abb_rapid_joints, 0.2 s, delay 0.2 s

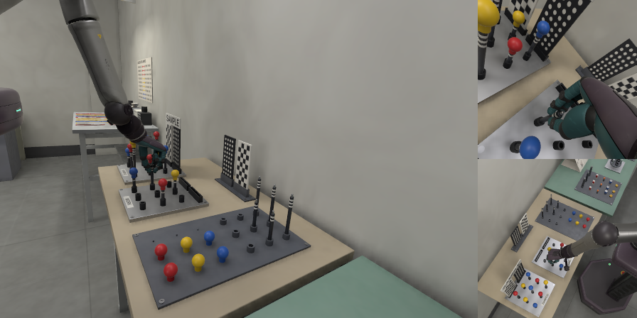R joints -56 60 -16 109 0 -24 23, 430 319 912, 0 0 -100, 87 49 0, 1, tips 15 37 124, 24 52 126, 6 54 125, -10 41 63, -21 40 57. Torso joints 864. Base. Camera 369 -553 1208, 40 87 -27, 91 -40 8
MoveAbsJ [-55.9,60.2,-15.7,109.4,0.0,-23.7,23.0], vmax, fine, tool0;
g_MoveTo 1.4;
Set_thumb [15.1,36.7,124.4];
Set_index [23.7,52.5,125.8];
Set_middle [6.0,53.8,125.4];
Set_ring [-9.6,41.0,62.7];
Set_little [-21.5,39.9,56.8];
Set_torso [864.1];
Set_base [0.0,0.0,0.0];

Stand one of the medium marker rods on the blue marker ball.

MoveAbsJ [-55.9,60.7,-15.7,109.3,0.2,-24.0,23.0], vmax, fine, tool0;
g_MoveTo 0.2;
Set_thumb [15.1,38.8,123.9];
Set_index [23.7,51.5,125.8];
Set_middle [6.0,52.2,125.0];
Set_little [-20.9,39.9,56.5];
Set_base [-0.1,-0.2,0.0];
